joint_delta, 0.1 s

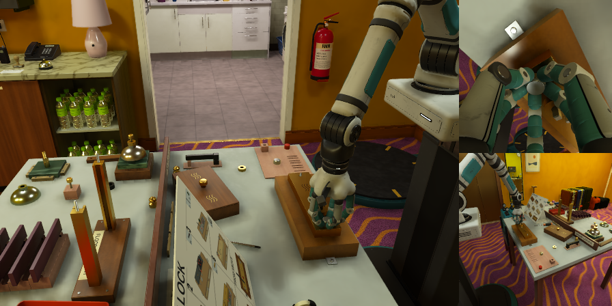R joints -35 43 104 0 33 124, 488 306 80, 0 0 -100, 2 -100 0, 18, tips 0 -16 146, 16 -6 146, 10 14 146, -11 13 146, -16 -6 146. Torso joints 775. Base. Camera 808 1014 662, -9 -88 -47, -99 11 -1

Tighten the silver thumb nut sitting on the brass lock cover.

R501499501501500758485t500507496i491504495m494493495r506493495l510502495 B500500500
